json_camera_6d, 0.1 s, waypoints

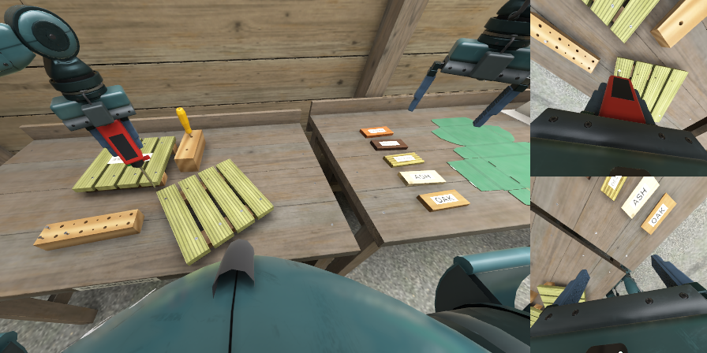R 392 -141 384, -1 67 74, 84 40 -36, 110. L -328 -71 416, 0 68 73, 82 -43 39, 42. Base. Camera 503, 0 -68 -73
{"right": {"position": [0.392, -0.141, 0.384], "rotation": [0.537, -0.620, 0.572, 0.844, 0.403, -0.356], "gripper": 0.110}, "left": {"position": [-0.328, -0.071, 0.416], "rotation": [-0.577, -0.597, 0.557, 0.817, -0.426, 0.389], "gripper": 0.042}, "base": [0.000, 0.000, 0.000]}

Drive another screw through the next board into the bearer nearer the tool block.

{"right": {"position": [0.392, -0.141, 0.384], "rotation": [0.537, -0.620, 0.571, 0.843, 0.402, -0.356], "gripper": 0.110}, "left": {"position": [-0.391, -0.041, 0.397], "rotation": [-0.576, -0.597, 0.558, 0.817, -0.423, 0.391], "gripper": 0.032}, "base": [0.000, 0.000, 0.000]}
